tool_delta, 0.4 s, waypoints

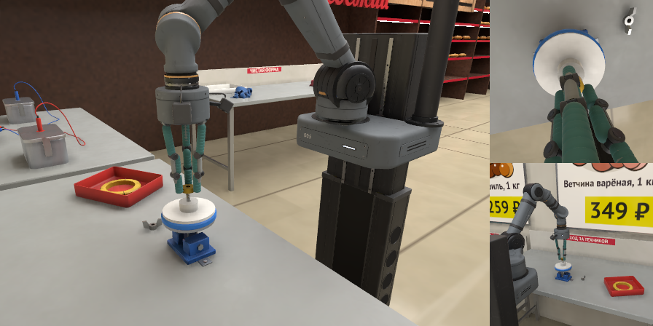R -117 286 658, 1 100 0, -92 0 39, 26. Base. Camera 444, 0 34 94, 100 -1 0

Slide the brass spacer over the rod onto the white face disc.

R500500508499500500498 B500501500
